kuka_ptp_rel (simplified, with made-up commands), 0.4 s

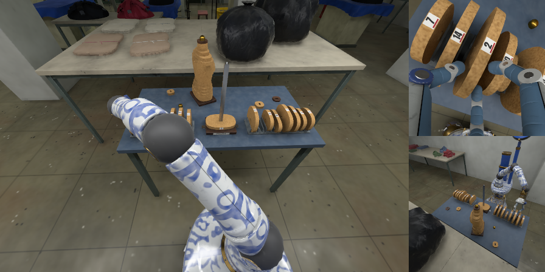R joints -51 40 -15 75 -25 43 152, 615 360 116, 59 -5 -81, -8 -100 0, 39, tips 0 -28 147, 24 13 146, -24 13 146. Torso joints 343. Base. Head -7 49. Camera 18 142 644, 66 -8 -75, -12 -99 0

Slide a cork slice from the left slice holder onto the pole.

PTP_REL {A1 -0.04, A2 0.40, A3 -0.10, A4 0.02, A5 -0.01, A6 -0.36, A7 0.20}
GRIP(34.2)
SET_thumb({thumb_x 0.0, thumb_y 3.4, thumb_z 0.0})
SET_index({index_x -2.9, index_y -1.5, index_z 0.0})
SET_middle({middle_x 2.0, middle_y -1.5, middle_z -0.1})
